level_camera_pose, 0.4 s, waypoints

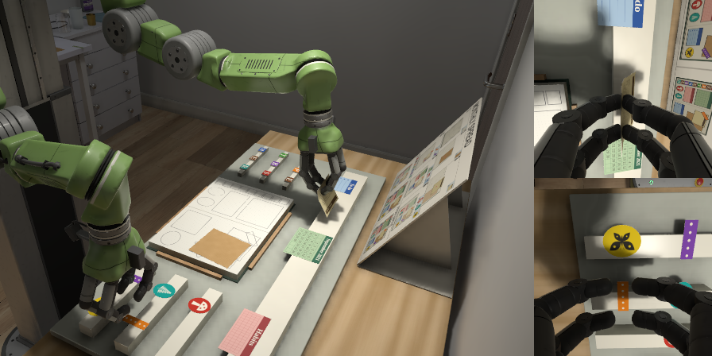R -211 585 525, 0 100 0, 42 -1 91, 17, tips 19 -17 131, 18 16 131, -18 16 131, -18 -16 131. L 152 548 849, 18 98 -9, 88 -20 -43, 0, tips 18 4 146, 18 -6 146, -18 -6 145, -18 5 145. Base. Camera 657, 2 53 85, 100 -5 0
R447646381500600500542499591017t500500500i500500500m500500500r500500500 L538637462518598491588480457000t500500500i500500500m500500500r500500500 B500500500

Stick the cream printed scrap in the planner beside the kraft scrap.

R448646381500600501542499591017 L521636451516598492588482455000t500486492i500522488m500521488r500479488
